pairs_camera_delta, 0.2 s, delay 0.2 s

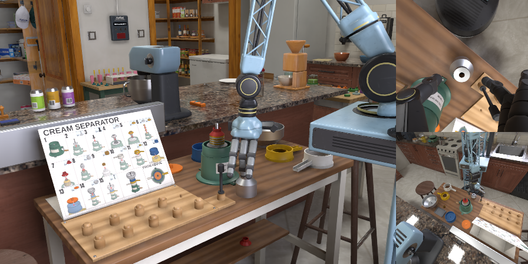R 167 114 1296, 1 97 26, -29 25 -92, 91, tips 0 -58 176, 30 125 157, 0 56 178, -30 122 160. Base. Camera 573, -3 -96 -28

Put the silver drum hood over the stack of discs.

position x=+2 y=+39 z=+10 rotation rx=+0.5 ry=+0.0 rz=-0.2 grip=+1 thumb thumb_x=+0 thumb_y=+0 thumb_z=+0 index index_x=+0 index_y=+0 index_z=+0 middle middle_x=+0 middle_y=+1 middle_z=+0 ring ring_x=+0 ring_y=+4 ring_z=-4 | base forward=+0 left=+0 turn_left=+0.0
